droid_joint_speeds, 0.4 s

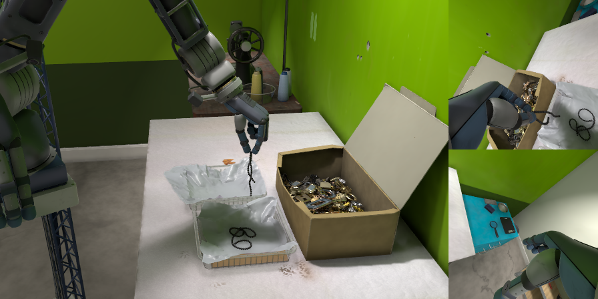R joints -19 10 12 114 -43 30 63, 639 67 381, 0 0 -100, 100 0 0, 81, tips 13 -10 103, 18 89 104, 3 90 105, -11 90 102. L joints 50 30 -24 124 104 28 -124, 426 555 216, 0 0 -100, -76 -65 0, 0, tips 13 -33 105, 13 -47 105, 5 -37 61, -8 -34 54. Torso joints 589. Camera 1139 8 645, -75 50 -43, 56 83 -1

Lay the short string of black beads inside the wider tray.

[0.00, 0.00, 0.00, 0.00, 0.00, 0.00, 0.00, 0.00, 0.000, 0.000, 0.000, 0.000, 0.000, 0.000, 0.000, 0.000, 0.000, 0.000, 0.000, 0.000, -0.06, 0.39, -0.07, 0.03, 0.63, 0.26, -0.56, 1.00, 0.000, 0.000, 0.000, 0.000, 0.000, 0.000, 0.000, 0.000, 0.000, 0.000, 0.000, 0.000, 0.000]
